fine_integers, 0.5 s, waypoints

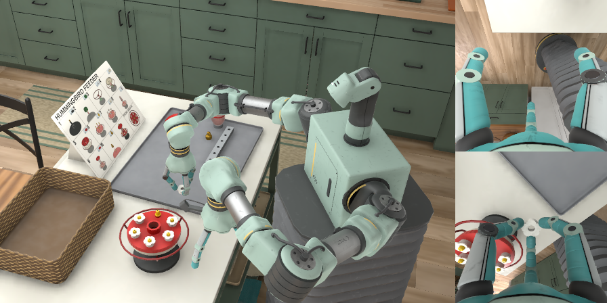R 462 -279 152, 0 0 -100, -94 35 0, 30, tips 0 -22 146, 20 11 146, -20 11 146. L 430 143 324, 0 0 -100, 0 -100 0, 142, tips 0 82 147, 71 -41 147, -71 -41 147. Base. Camera 633 1031 1362, -19 -76 -63, -97 23 1
46169,-27910,15241,-17850,25837,37,2970,0,-2244,14647,2012,1139,14597,-1999,1136,14594,42953,14258,32365,-31394,-6,27,14210,0,8201,14657,7109,-4105,14653,-7109,-4104,14653,0,0,0

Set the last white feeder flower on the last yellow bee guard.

55435,-20000,17780,-19026,25008,-6,1498,0,-1632,14430,1285,606,14248,-1282,741,14302,42954,14357,32357,-31408,-8,8,14210,0,8202,14656,7109,-4105,14653,-7109,-4104,14653,-1,1,2
